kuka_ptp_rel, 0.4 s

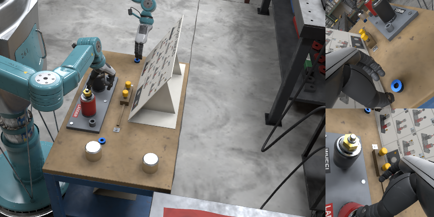R joints 97 25 -97 111 74 -70 48, 410 -29 117, -23 -21 -95, 71 63 -31, 46, tips 24 4 124, 15 87 125, 7 43 74. L joints 92 53 -107 70 135 -64 -90, 505 315 51, 0 0 -100, 0 100 0, 38, tips 15 -20 125, 22 -73 126, 5 -73 125. Torso joints 328. Base. Camera 728 -1095 1123, -4 71 -71, 99 14 8

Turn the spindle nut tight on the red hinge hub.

R: PTP_REL {A1 -0.33, A2 4.84, A3 0.34, A4 4.05, A5 3.34, A6 2.39, A7 -15.16}
R: GRIP(42.2)
R: SET_thumb({thumb_x -5.3, thumb_y 0.6, thumb_z -1.1})
L: PTP_REL {A1 -0.01, A2 0.25, A3 0.03, A4 0.17, A5 0.02, A6 0.01, A7 -0.13}
L: GRIP(38.8)
SET_base({forward 0.4, left 0.2, turn_left 0.02})
